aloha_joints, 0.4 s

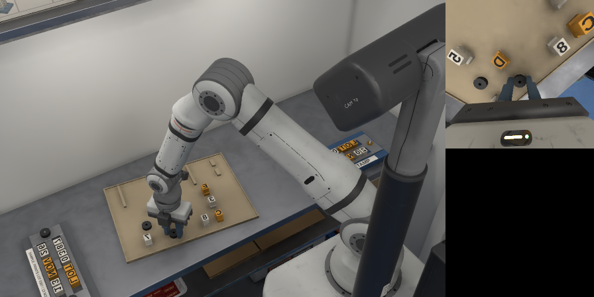R joints -32 50 107 -1 24 -98, 496 269 19, 0 0 -100, -76 -65 0, 27. Torso joints 587. Base. Camera -361 558 1159, 64 -34 -68, -50 -86 -4
[-0.555, 0.867, 1.863, -0.012, 0.410, -1.712, 0.25, 0.587, 0.000, 0.000, 0.000]

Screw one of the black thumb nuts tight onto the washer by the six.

[-0.553, 0.835, 1.874, -0.011, 0.431, -1.713, 0.00, 0.587, 0.000, 0.000, 0.000]
